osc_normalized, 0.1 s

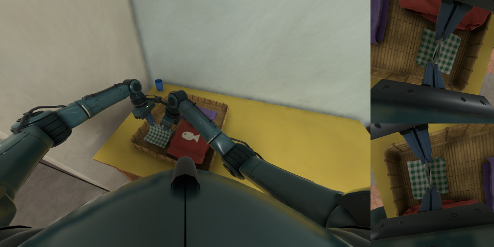R 503 99 83, 6 34 -94, 94 -35 -6, 2. L 534 174 83, -15 -24 -96, -93 35 6, 2. Base. Head 0 50. Camera 107 0 588, 64 0 -77, 0 -100 0

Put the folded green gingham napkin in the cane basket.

[0.025, -0.014, -0.048, 0.000, 0.016, 0.006, 1.00, 0.024, -0.013, -0.051, 0.001, 0.005, 0.005, 1.00, 0.000, 0.000, 0.000, 0.000, 0.000]
